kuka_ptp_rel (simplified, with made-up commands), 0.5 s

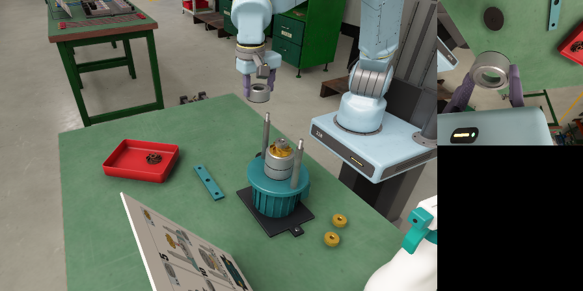R joints -32 25 -39 93 -7 81 57, 549 40 1042, 0 0 -100, 100 0 0, 58. Torso joints 452. Camera 901 626 1364, -33 -74 -58, -90 43 -2

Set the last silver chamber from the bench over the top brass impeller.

PTP_REL {A1 -5.95, A2 4.55, A3 0.45, A4 -15.93, A5 -4.30, A6 14.98, A7 4.48}
GRIP(48.1)
